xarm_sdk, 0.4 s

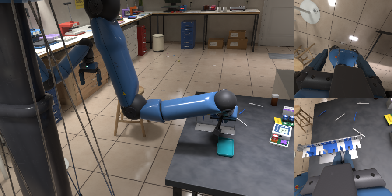R 240 -628 66, 71 -6 -70, -9 -100 0, 13. L 524 96 82, 0 0 -100, 0 -100 0, 94. Base. Camera -682 -539 581, 88 22 -42, 23 -97 -4
right.set_servo_cartesian([239.7, -628.4, 65.8, 179.9, -45.2, -5.0])
right.set_gripper_position(114)
left.set_servo_cartesian([523.5, 95.7, 82.1, -180.0, 0.0, 0.0])
left.set_gripper_position(850)
base.move(0.0, 0.0, 0.0)

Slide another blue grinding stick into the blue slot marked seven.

right.set_servo_cartesian([240.6, -628.7, 66.1, 179.8, -45.3, -5.0])
right.set_gripper_position(0)
left.set_servo_cartesian([523.4, 95.7, 82.2, -180.0, 0.0, 0.0])
base.move(-0.1, 0.0, 0.0)
